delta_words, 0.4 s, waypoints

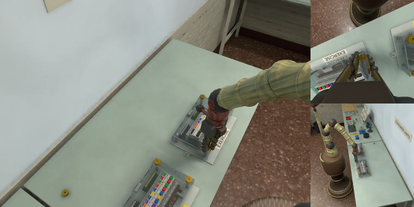R 218 890 570, 0 100 1, -79 0 -62, 23. Base. Camera 975, 0 74 67, 100 0 0

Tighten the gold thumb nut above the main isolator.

R up 1 near 1 ccw 30 close 8 B500500500
